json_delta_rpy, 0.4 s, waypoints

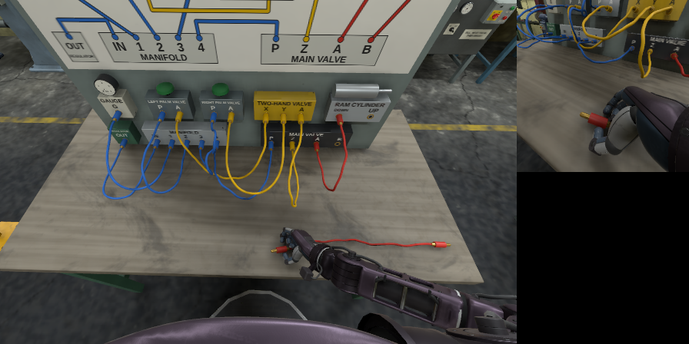R 299 -60 800, -7 57 -82, 99 15 2, 16, tips 14 19 90, 14 59 92, 6 36 62, -8 34 55, -18 33 50. Base. Head 2 56. Camera 121 -1 1444, 56 2 -83, 3 -100 0

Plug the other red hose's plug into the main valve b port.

{"arm": {"position": {"x": -0.1, "y": 0.3, "z": -0.3}, "rotation": {"roll": 0.1, "pitch": 0.0, "yaw": 0.0}, "grip": 0.12, "thumb": {"thumb_x": 0.0, "thumb_y": 0.1, "thumb_z": 0.1}, "index": {"index_x": 1.5, "index_y": -8.6, "index_z": 0.0}, "middle": {"middle_x": 0.0, "middle_y": -0.3, "middle_z": -0.7}, "ring": {"ring_x": -0.1, "ring_y": 0.5, "ring_z": 0.1}, "little": {"little_x": 0.2, "little_y": 0.0, "little_z": -0.1}}, "base": {"forward": 0.1, "left": 0.0, "turn_left": 0.0}}
